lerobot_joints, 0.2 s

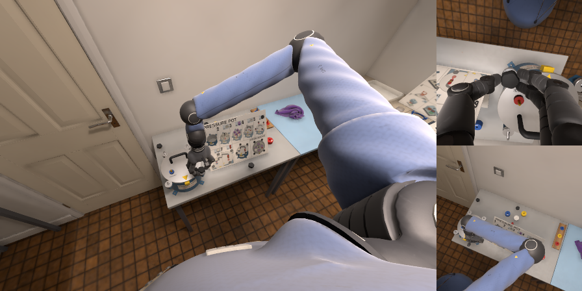R joints 91 30 -114 120 -69 -12 80, 578 -91 166, 0 0 -100, -15 99 0, 29, tips 0 -27 176, 15 24 177, -15 25 178. Torso joints 869. Base. Head -19 50. Camera 130 -31 899, 60 -21 -77, -33 -95 0
{"j1.pos": 90.7, "j2.pos": 29.7, "j3.pos": -114.5, "j4.pos": 120.4, "j5.pos": -68.7, "j6.pos": -11.6, "j7.pos": 79.8, "grip.pos": 19, "thumb_x.pos": 0.0, "thumb_y.pos": -26.8, "thumb_z.pos": 175.8, "index_x.pos": 15.2, "index_y.pos": 24.4, "index_z.pos": 177.3, "middle_x.pos": -15.2, "middle_y.pos": 24.7, "middle_z.pos": 177.7, "t1.pos": 868.6, "forward.pos": 0.0, "left.pos": 0.0, "turn_left.pos": 0.0, "pan.pos": -19.0, "tilt.pos": 50.3}

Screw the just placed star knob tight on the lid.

{"j1.pos": 90.7, "j2.pos": 29.7, "j3.pos": -114.5, "j4.pos": 120.4, "j5.pos": -68.7, "j6.pos": -11.6, "j7.pos": 79.7, "grip.pos": 28, "thumb_x.pos": 0.0, "thumb_y.pos": -34.8, "thumb_z.pos": 175.9, "index_x.pos": 15.2, "index_y.pos": 33.3, "index_z.pos": 177.3, "middle_x.pos": -15.2, "middle_y.pos": 31.7, "middle_z.pos": 177.7, "t1.pos": 868.6, "forward.pos": 0.1, "left.pos": 0.0, "turn_left.pos": 0.0, "pan.pos": -18.9, "tilt.pos": 50.3}
